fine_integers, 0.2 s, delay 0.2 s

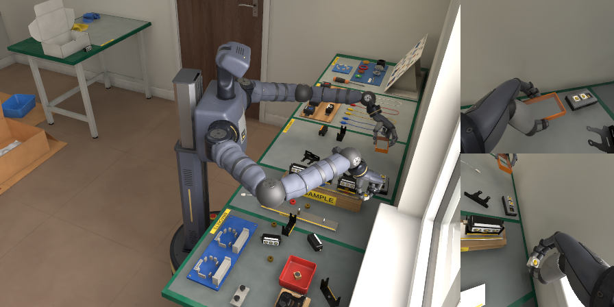R 633 -228 169, 7 -10 -99, 82 57 0, 17, tips 15 28 124, 24 61 125, 7 60 126, -10 42 56, -22 41 52. L 743 225 112, -8 -57 -82, -99 14 0, 48, tips 16 -14 124, 24 -77 125, 6 -77 125, -10 -43 55, -22 -42 50. Base. Camera 383 -1481 1208, -17 79 -58, 98 20 -1
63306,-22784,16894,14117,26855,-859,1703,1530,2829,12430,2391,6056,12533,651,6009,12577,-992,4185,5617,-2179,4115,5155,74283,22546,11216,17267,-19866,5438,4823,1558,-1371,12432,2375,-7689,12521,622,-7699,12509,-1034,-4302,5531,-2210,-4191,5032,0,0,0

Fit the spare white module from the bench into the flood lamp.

67357,-13679,17015,16840,25346,-1055,214,1635,4383,12009,2249,5327,12353,592,5159,12234,-1072,4327,5563,-2163,4174,5095,74290,22558,11169,17263,-19860,5441,3320,2061,-6555,10432,2132,-5003,11815,533,-5204,11613,-1069,-4251,5582,-2139,-4102,5093,-3,0,-2
